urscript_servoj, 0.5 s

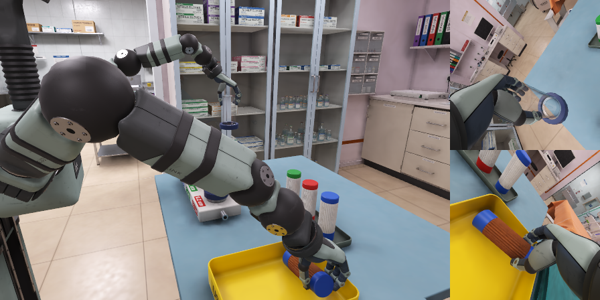R joints 142 49 0 90 12 -8 -47, 548 -459 51, 0 1 -100, 100 -7 0, 32, tips 12 17 104, 17 62 105, 5 61 105, -11 60 103. L joints 131 16 51 48 59 -33 -61, 660 203 294, 0 1 -100, -98 21 0, 47, tips 12 -10 104, 17 -70 105, 4 -70 105, -10 -64 102. Torso joints 658. Base. Camera 239 -758 438, 37 88 -31, 92 -39 -1
servoj([2.4772, 0.8565, 0.0001, 1.5758, 0.2142, -0.1381, -0.8156]) # right
rq_move(153) # right
set_thumb([0.012, 0.017, 0.104]) # right
set_index([0.017, 0.062, 0.105]) # right
set_middle([0.005, 0.061, 0.105]) # right
set_ring([-0.011, 0.060, 0.103]) # right
servoj([2.2929, 0.2820, 0.8974, 0.8344, 1.0279, -0.5785, -1.0679]) # left
rq_move(105) # left
set_thumb([0.012, -0.010, 0.104]) # left
set_index([0.017, -0.070, 0.105]) # left
set_middle([0.004, -0.070, 0.105]) # left
set_ring([-0.010, -0.064, 0.102]) # left
set_torso([0.658])
set_base([0.000, 0.000, 0.0000])

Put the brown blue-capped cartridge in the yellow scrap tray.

servoj([2.4339, 0.8615, 0.0043, 1.5718, 0.1902, -0.1035, -0.8254]) # right
rq_move(147) # right
set_thumb([0.012, 0.016, 0.104]) # right
set_index([0.017, 0.063, 0.105]) # right
set_middle([0.005, 0.062, 0.106]) # right
set_ring([-0.011, 0.061, 0.103]) # right
servoj([2.2951, 0.2838, 0.8986, 0.8371, 1.0291, -0.5778, -1.0677]) # left
rq_move(152) # left
set_thumb([0.014, -0.038, 0.098]) # left
set_index([0.018, -0.053, 0.102]) # left
set_middle([0.004, -0.058, 0.103]) # left
set_base([0.000, 0.000, -0.0002])
